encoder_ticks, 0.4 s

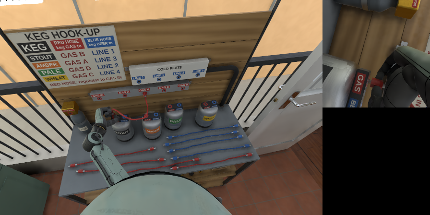R joints -36 10 92 -54 -50 -15, 671 217 222, 65 -62 -43, 71 70 6, 4, tips 21 40 127, 24 70 129, 8 54 76, -14 51 67. Torso joints 699. Base. Camera 105 -7 953, 63 -5 -78, -9 -100 0
1633,2159,3095,1432,1477,1881,4,21,40,127,24,70,129,8,54,76,-14,51,67,699,0,0,2048

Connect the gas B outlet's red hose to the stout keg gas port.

1639,2156,3078,1434,1492,1899,0,24,59,119,28,53,120,8,54,76,-14,51,67,698,0,0,2048
